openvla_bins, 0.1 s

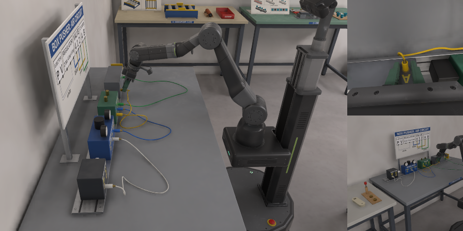R -261 -147 1594, -42 78 46, 7 53 -84, 25. Base. Camera 791, 3 -85 -53

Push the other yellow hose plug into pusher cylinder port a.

128 128 128 128 128 128 68 128 128 128
